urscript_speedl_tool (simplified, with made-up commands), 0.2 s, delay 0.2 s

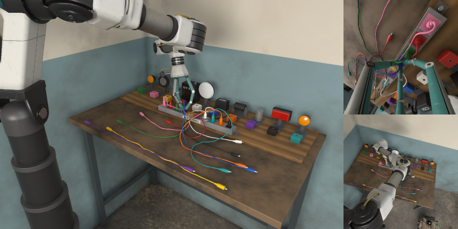R 51 550 1143, 12 95 -30, 60 17 78, 8, tips 0 -10 198, 10 7 199, -9 3 198. Base. Camera 608, -1 46 89, 100 1 0

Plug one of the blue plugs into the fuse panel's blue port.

speedl(in_tool([-0.013, -0.002, -0.032, -0.31, 0.46, 0.01]), a=5)
rq_move(227)
set_thumb([0.000, 0.000, 0.000])
set_index([-0.006, -0.003, -0.002])
set_middle([0.005, -0.005, -0.002])
set_base([0.000, 0.000, 0.00])
